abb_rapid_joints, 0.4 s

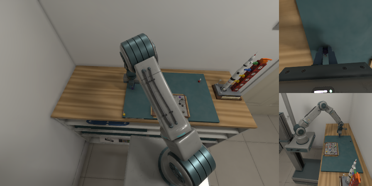R joints -39 52 -15 93 20 38 13, 546 266 33, 0 0 -100, 0 -100 0, 14. Torso joints 535. Base. Camera -5 158 756, 57 6 -82, 10 -99 0
MoveAbsJ [-39.2,51.8,-15.2,93.3,20.1,37.7,13.4], vmax, fine, tool0;
g_MoveTo 13.5;
Set_torso [535.2];
Set_base [0.0,0.0,0.0];

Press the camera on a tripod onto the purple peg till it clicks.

MoveAbsJ [-39.0,48.6,-15.7,95.0,19.2,39.2,12.8], vmax, fine, tool0;
g_MoveTo 0.0;
